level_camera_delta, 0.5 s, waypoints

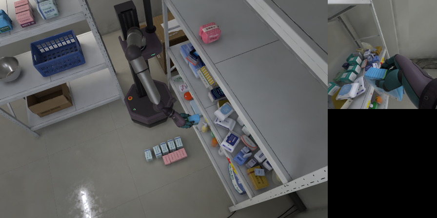R 100 1332 630, 76 59 26, 33 0 -95, 28, tips 16 23 125, 21 65 126, 4 66 126, -13 62 123, -28 62 110. Camera 2365, -5 88 47, 100 6 0

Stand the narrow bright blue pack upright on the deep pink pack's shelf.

R498292523500494499485t499505499i500499500m500498498r500497499l501500500
